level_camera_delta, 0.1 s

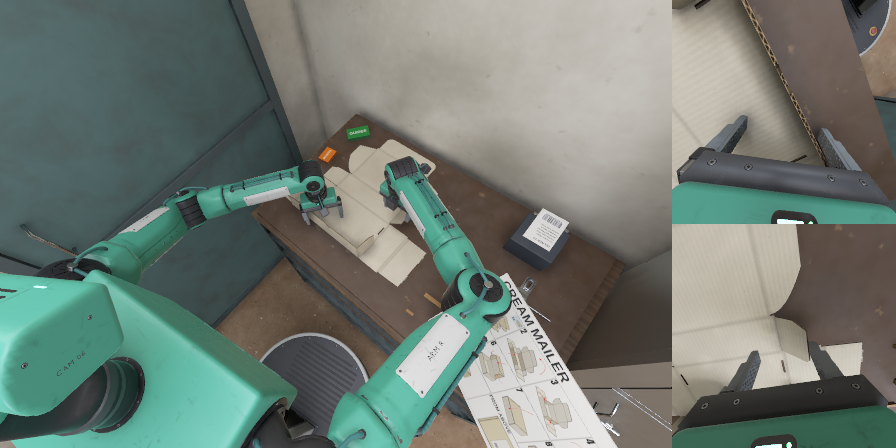R 69 913 498, -2 100 2, 72 3 -69, 72. L -174 966 520, 2 99 -13, -99 0 -16, 105. Base. Camera 1004, -12 88 45, 99 14 0

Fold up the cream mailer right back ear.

R483495517501499501499 L495516496497501507499 B500500500
